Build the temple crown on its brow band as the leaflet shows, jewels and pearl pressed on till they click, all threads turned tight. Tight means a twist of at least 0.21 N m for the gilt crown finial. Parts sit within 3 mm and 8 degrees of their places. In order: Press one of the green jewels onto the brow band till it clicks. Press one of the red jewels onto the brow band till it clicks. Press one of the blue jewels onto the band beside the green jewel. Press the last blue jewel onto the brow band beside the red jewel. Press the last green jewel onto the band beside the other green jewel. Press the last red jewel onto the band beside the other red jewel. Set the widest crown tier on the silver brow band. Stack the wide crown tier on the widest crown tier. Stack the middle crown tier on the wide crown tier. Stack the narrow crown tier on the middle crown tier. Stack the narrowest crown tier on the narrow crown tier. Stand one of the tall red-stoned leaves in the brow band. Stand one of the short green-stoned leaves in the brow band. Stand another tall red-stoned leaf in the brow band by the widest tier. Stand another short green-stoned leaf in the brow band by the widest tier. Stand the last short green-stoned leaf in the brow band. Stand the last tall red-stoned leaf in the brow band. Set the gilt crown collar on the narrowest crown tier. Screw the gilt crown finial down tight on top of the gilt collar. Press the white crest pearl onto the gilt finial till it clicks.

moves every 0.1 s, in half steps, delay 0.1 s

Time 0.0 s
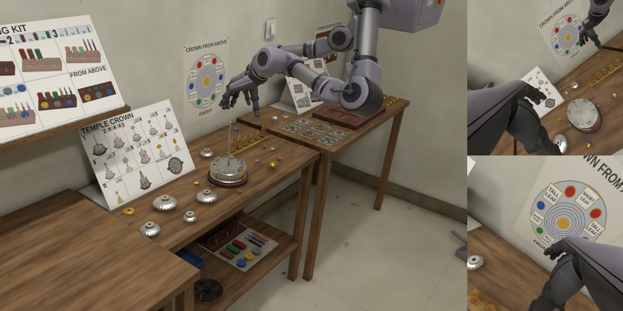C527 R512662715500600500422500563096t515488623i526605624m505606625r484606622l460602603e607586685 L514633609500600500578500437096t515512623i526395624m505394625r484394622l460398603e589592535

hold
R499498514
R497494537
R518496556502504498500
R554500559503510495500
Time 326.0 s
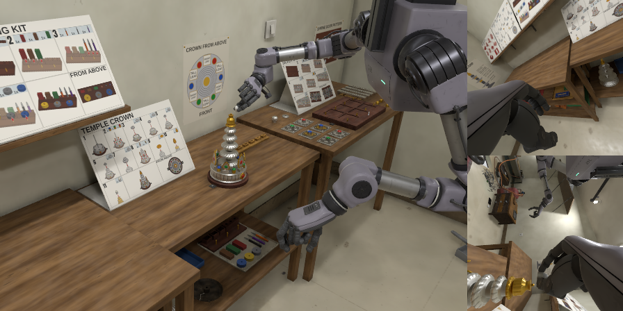C527 R509643640429554455531467411001t515536624i521559625m505545563r488543556l472541551e608593680 L548669472494600493600505497040t515481624i523425625m505426625r489460566l473462559e654633484

R482512498506480527500
R492508499503492512500
Rt504510497i499489496
R500500502t504506498i499492497
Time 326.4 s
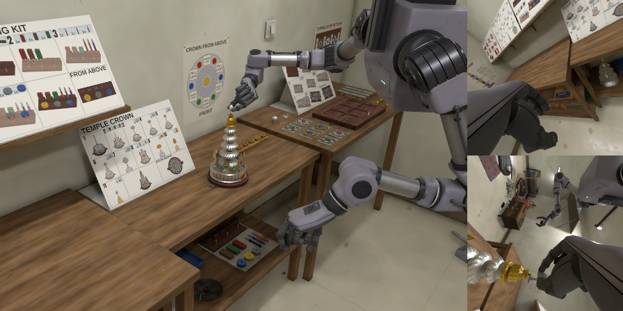C527 R505643639427542446550479416001t515536624i521559625m505545563r488543556l472541551e602603674 L548669472494600493600505497040t515481624i523425625m505426625r489460566l473462559e654633484

Rt503505499i499494498m500500501r500500501l500499501
R502504500500500498500m500500502r500499502l500499502
R502510502
R502514502500500498500m500499502
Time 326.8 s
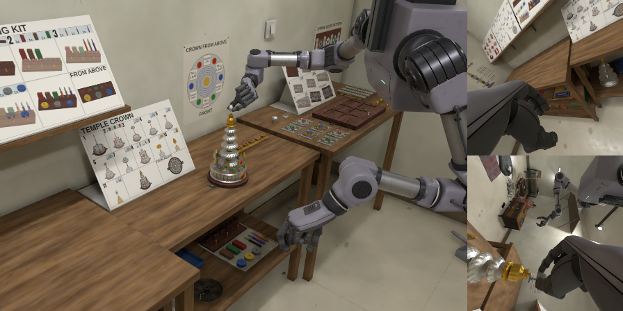C527 R505643639427542446550479416003t517534625i521559625m505545564r488543557l472540552e602603674 L548669472495600494600505497040t515481624i523425625m505426625r489460566l473462559e654633483

R500512502500500498500
R500512502
R500510502500500498500
R500510500
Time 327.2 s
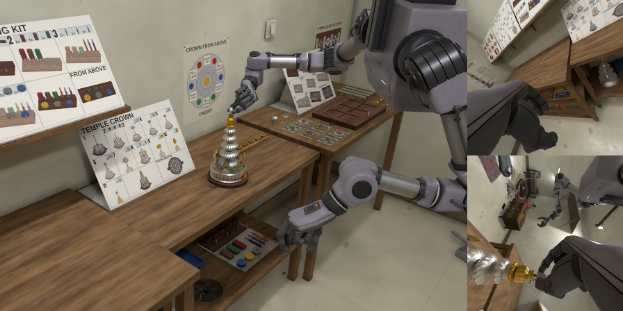C527 R506646640428543446550479416002t517534625i521559625m505544565r488542558l472540553e602605673 L548669472495600494600505497040t515481624i523425625m505426625r489460566l473462559e654633483

R500508500
R500506500
hold
Rt501507498i499492497r500500501
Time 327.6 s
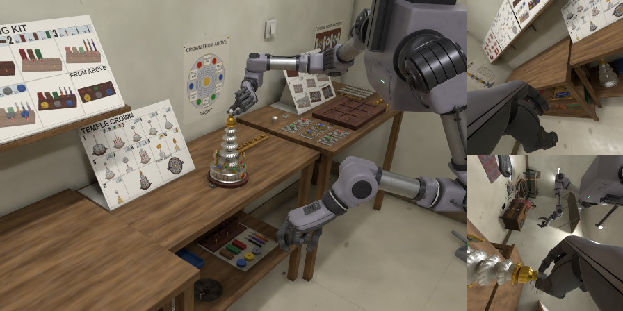C527 R506647640428544446550478416002t516534625i521559625m505544566r488542558l472540553e601606672 L548669472495600494600505497040t515481624i523425625m505426625r489460566l473462559e654633483

Rt502509498i499491497m500501499r500501500
Rt502510497i499490496m500501498r500501499l500500499
Rt502505499i500495499m500500499r500500499
Rt500499500i500501500m500499501r500499500l500500501
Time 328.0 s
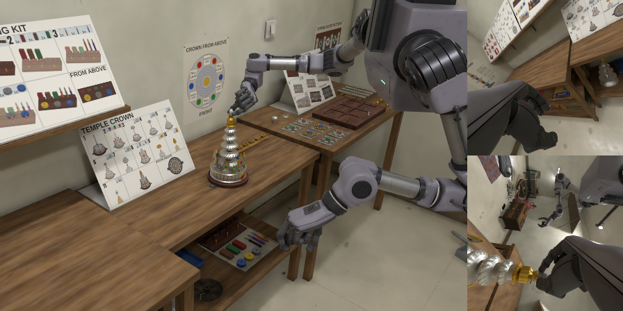C527 R506648640428544446550478416002t515535625i521559625m505545564r488543557l472540552e601606672 L548669472495600494600505497040t515481624i523425625m505426625r489460566l473462559e654633483

Rl500500501
Rt500499500i500501500
R500500500t501499500
Rt501498500i500501500
Rt501495500i501504500
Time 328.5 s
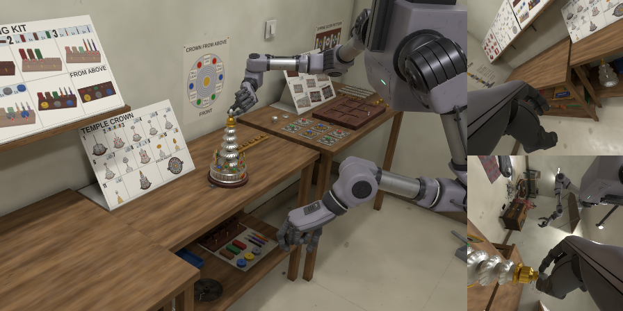C527 R506648640428544446550478416004t515533625i522561626m505544565r488542558l472540553e601606672 L548669472495600494600505497040t515481624i523425625m505426625r489460566l473462559e654633483

Rt500496500
Ri500502500m500500504r500499504l500499503
Rm500500506r500499505l500499504
Rm500500506r500499506l500498505
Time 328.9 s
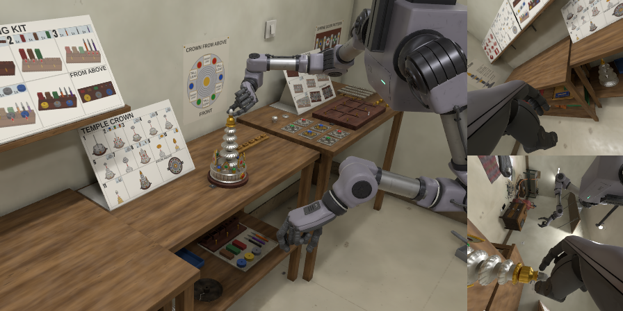C527 R506648640428544446550478416010t516529625i522564626m505543566r488541558l472539554e601606672 L548669472495600494600505497040t515481624i523425625m505426625r489460566l473462559e654633483

Rm500500505r500499505
R500492500l500499502
R500480500r500500502l500500501
R498472502502500498500l500500501
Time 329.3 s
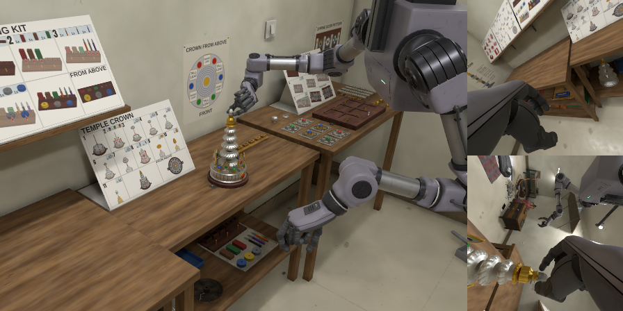C527 R506647640428544446550478416010t515529625i522564626m505543573r489540565l473537558e601605672 L548669472495600494600505497040t515481624i523425625m505426625r489460566l473462559e654633483

R494466505502500496500
R489472509502500496500
R483484513
R485496511500500498500
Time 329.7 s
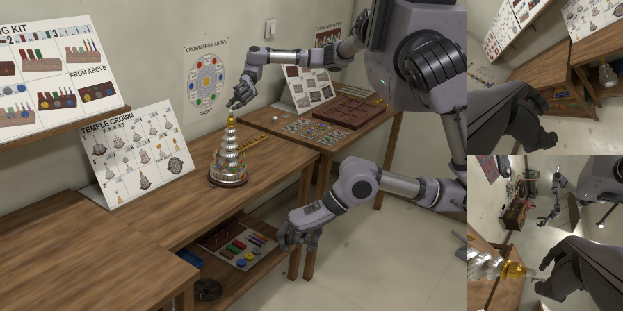C527 R504641641429546447549479415010t515529625i522564626m505543574r489540566l473537559e601601675 L548669472494600494600505497040t515481624i523425625m505426625r489460566l473462559e654633483

R492500505
hold
hold
hold
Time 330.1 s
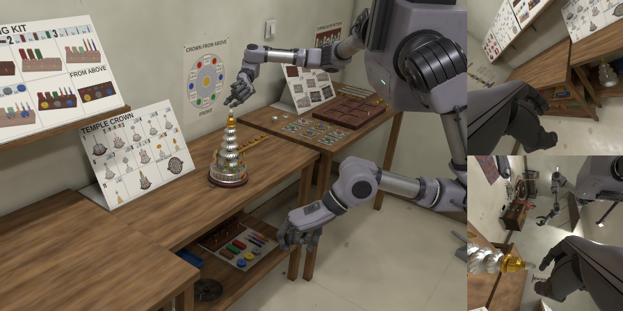C527 R502640642429547447549478415010t515529625i522564626m505543574r489540566l473537559e599602674 L548669472495600494600505497040t515481624i523425625m505426625r489460566l473462559e654633483

R502502502
R503504506
R501508506
R500510502
R500512498
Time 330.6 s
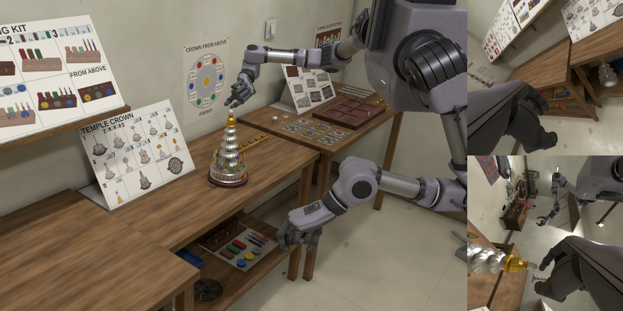C527 R503641643429547447549478415010t515529625i522564626m505543574r489540566l473537559e599602674 L548669472495600494600505497040t515481624i523425625m505426625r489460566l473462559e654633483

R502512498
R502514500
R502518500i500501500
R504522500
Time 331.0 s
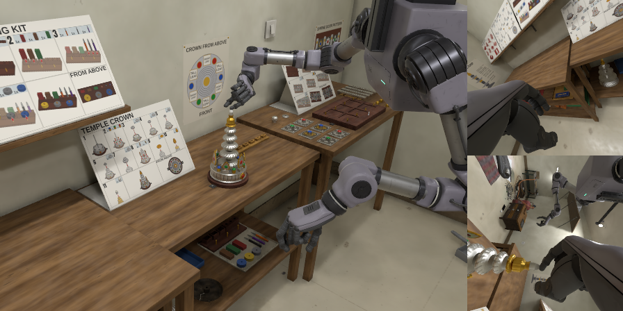C527 R503643643429546447549478416010t515529625i522564626m505543574r489540566l473537559e598604673 L548669472494600494600505497040t515481624i523425625m505426625r489460566l473462559e654633483

R504524498
hold
Ri500499500
Ri500498500
hold
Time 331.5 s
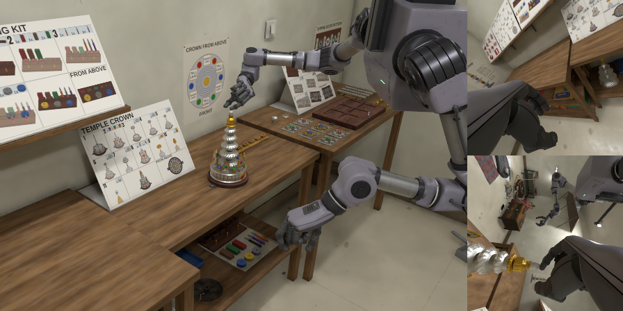C527 R502643643429546446549477416011t515529625i522565625m505543574r489540566l473537559e598605673 L548669473494600494600505497040t515481624i523425625m505426625r489460566l473462559e654633483

R506520499t500498499i500500501
R506506499t499494500i500504501
R506486499t500491500i501509501
R504458504500500496500t500489500i502514500
R499430512495500492500t500489500i502516499
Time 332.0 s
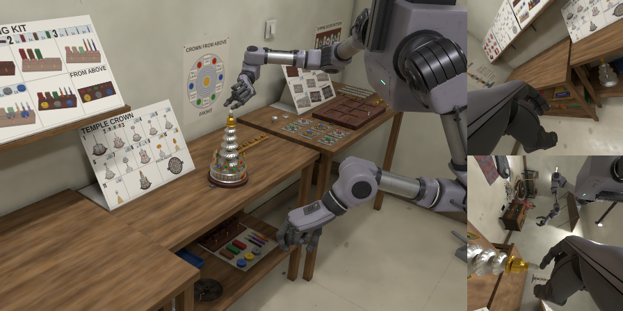C527 R503641643430547447549477416020t515522625i523571626m505543574r489540566l473537559e599603674 L548669472495600494600505497040t515481624i523425625m505426625r489460566l473462559e654633483

R496420520491500489500t500489500i501511499
R498426520489498489500
R498446520489498489500i500501500
R499470516491498489500
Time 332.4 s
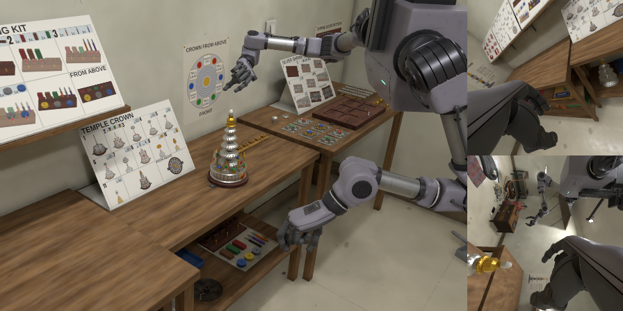C527 R503626647434549443547468418038t515511625i524584625m505543574r489540566l473537559e598594678 L548669472494600494600505497040t515481624i523425625m505426625r489460566l473462559e654633483

R499486506493500493500
R500496502
R500500500500500500500
hold
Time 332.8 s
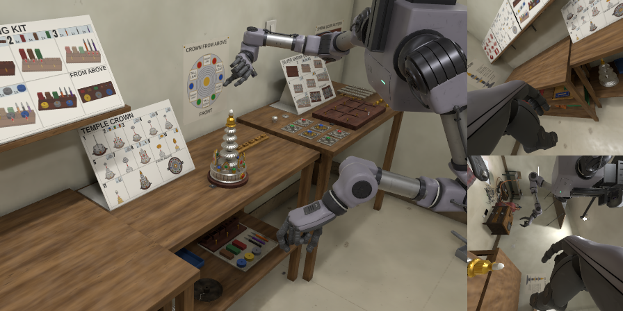C527 R503623648436549441545463419039t515510625i524583625m505543574r489540566l473537559e597593679 L548669472495600494600505497040t515481624i523425625m505426625r489460566l473462559e654633483

hold
R500502500
hold
hold
hold
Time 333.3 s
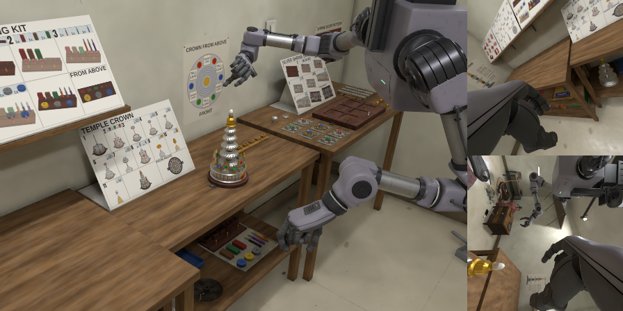C527 R503623648436550441546463419039t515510625i524583625m505543574r489540566l473537559e596593679 L548669472495600494600505497040t515481624i523425625m505426625r489460566l473462559e654633483

hold
hold
hold
hold
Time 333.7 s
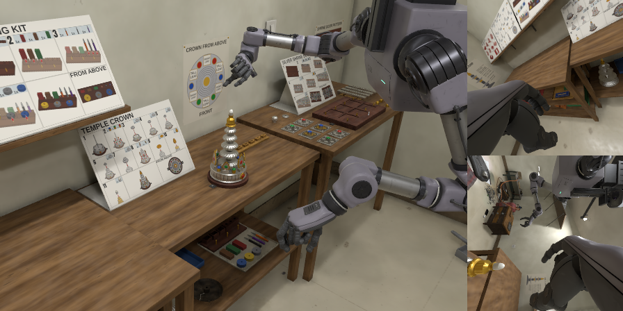C527 R503623648436550441546463419039t515510625i524583625m505543574r489540566l473537559e596593679 L548669472495600494600505497040t515481624i523425625m505426625r489460566l473462559e654633483

hold
hold
hold
hold
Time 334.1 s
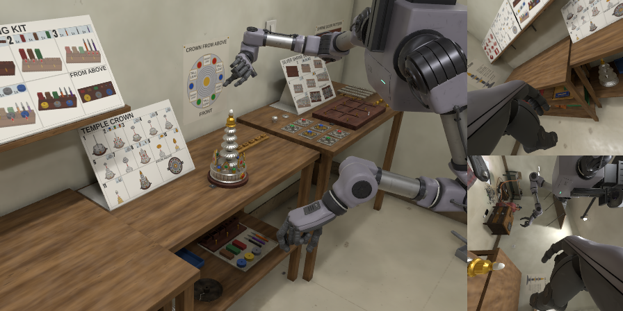C527 R503623648436550441546463419039t515510625i524583625m505543574r489540566l473537559e596593679 L548669472495600494600505497040t515481624i523425625m505426625r489460566l473462559e654633483

done
